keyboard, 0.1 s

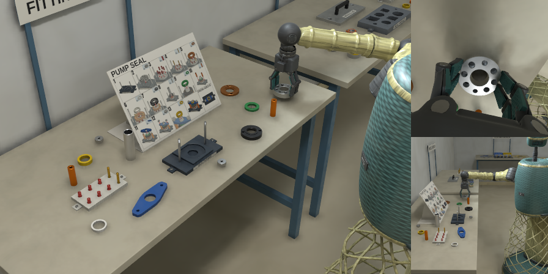R 313 1067 1820, 0 100 0, 78 0 -62, 76. Base. Camera 1112, 0 58 81, 100 0 0

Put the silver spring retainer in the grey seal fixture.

> a11 r14 s12 x10
